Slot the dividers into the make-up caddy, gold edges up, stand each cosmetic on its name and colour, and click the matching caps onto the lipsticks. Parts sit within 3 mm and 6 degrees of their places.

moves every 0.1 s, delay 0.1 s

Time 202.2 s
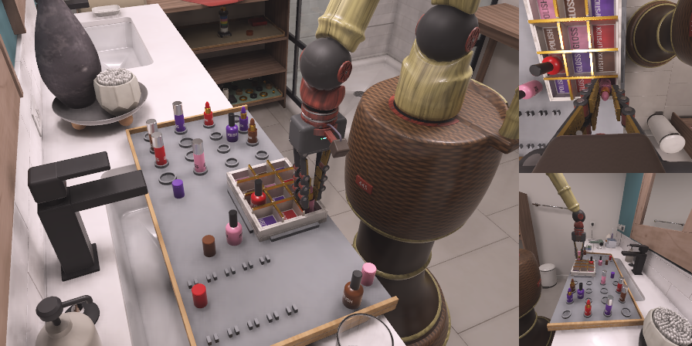C539 R525642407498600500592502538022e575493454

R501500501500500500512
hold
hold
hold
hold
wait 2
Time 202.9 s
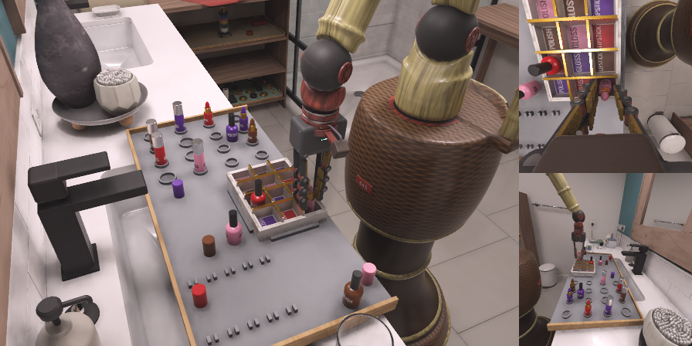C539 R525643407498600500592502538034e575493453

hold
hold
hold
R496491511
R491484522500499500500
R485482536500497500500
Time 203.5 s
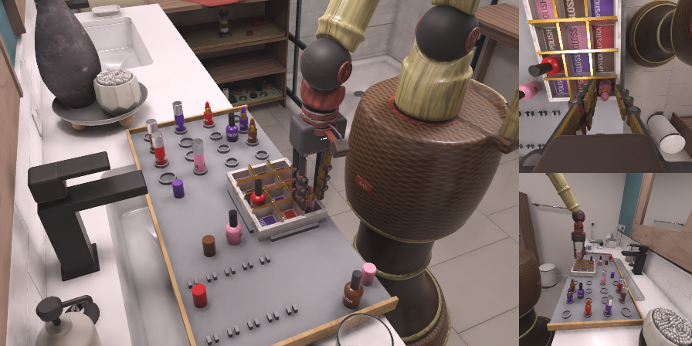C539 R524641410498600500592502538034e576491457

R481485546500495499500
R479488551500494499500
R478491552501494500500
R478492552501494500500
R478493552501493500500
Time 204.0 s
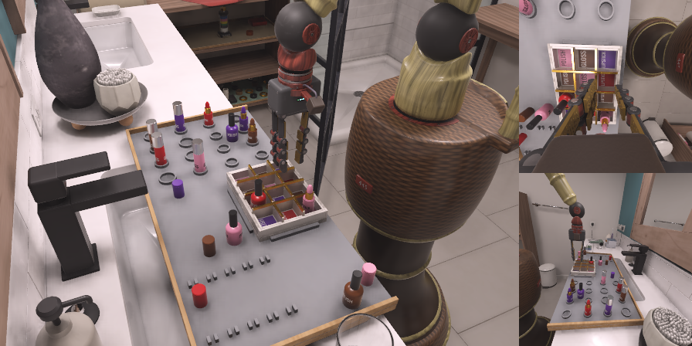C539 R513634434499600499588501547034e577488468

R478492552501493500500
R478492553501493500500
R478493553501493500500
R478494551502494500500
R480496545502495501500
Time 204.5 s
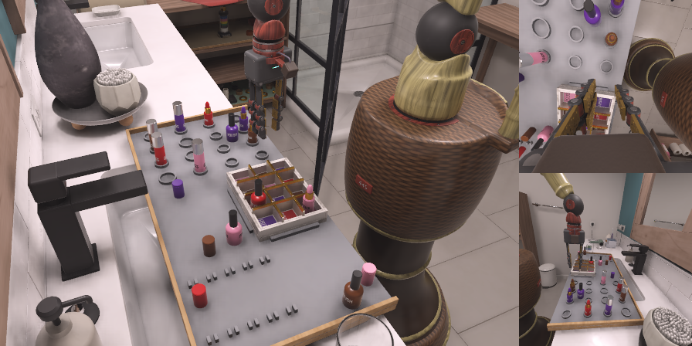C539 R502631461500600498582501557034e574488477

R484499538501496501500
R490502527501498500500
R494503517
R498503507
R500500502
